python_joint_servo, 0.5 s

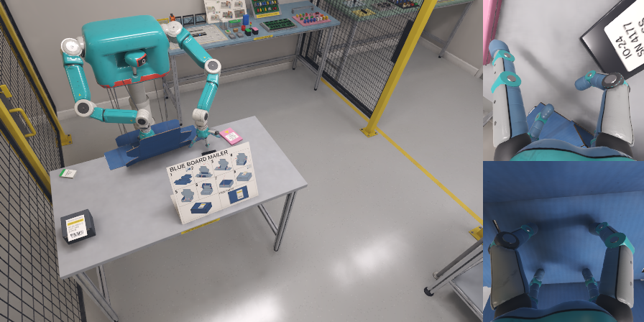R joints 44 14 -65 80 45 -86 23, 387 -44 864, 0 1 -100, 71 70 1, 99, tips 0 -56 122, 56 0 123, 0 56 123, -56 0 123. L joints 60 37 -82 68 -108 68 45, 504 261 878, 0 10 -100, 100 -1 0, 47, tips 0 30 111, 92 0 113, 0 -30 111, -96 0 109. Torso joints 612. Base. Camera 1775 -200 2185, -59 33 -74, 44 90 5
right.servo_j([0.770, 0.243, -1.134, 1.403, 0.792, -1.494, 0.404])
right.gripper.move(0.099)
right.move_thumb(0.000, -0.056, 0.122)
right.move_index(0.056, 0.000, 0.123)
right.move_middle(0.000, 0.056, 0.123)
right.move_ring(-0.056, 0.000, 0.123)
left.servo_j([1.040, 0.650, -1.426, 1.183, -1.878, 1.194, 0.792])
left.gripper.move(0.047)
left.move_thumb(0.000, 0.030, 0.111)
left.move_index(0.092, 0.000, 0.113)
left.move_middle(0.000, -0.030, 0.111)
left.move_ring(-0.096, 0.000, 0.109)
torso.move(0.612)
base.move(0.000, 0.000, 0.000)

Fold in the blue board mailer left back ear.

right.servo_j([0.763, 0.234, -1.152, 1.378, 0.775, -1.480, 0.403])
right.gripper.move(0.098)
right.move_thumb(0.000, -0.056, 0.123)
right.move_index(0.058, 0.000, 0.124)
left.servo_j([1.001, 0.737, -1.440, 1.399, -1.937, 1.207, 0.999])
left.move_index(0.095, 0.000, 0.109)
left.move_middle(0.000, -0.031, 0.112)
left.move_ring(-0.097, 0.000, 0.108)
